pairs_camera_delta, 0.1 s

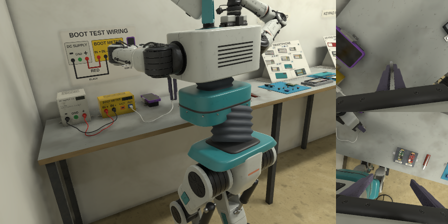R 319 -293 1099, 8 94 34, 85 -24 47, 128. L 32 -81 1254, 9 94 34, 98 -1 -22, 11. Base. Camera 424, -8 -94 -34

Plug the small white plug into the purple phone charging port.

R: position x=+0 y=+0 z=+0 | L: position x=-37 y=+2 z=+9 rotation rx=-1.1 ry=-13.8 rz=-4.5 grip=-11
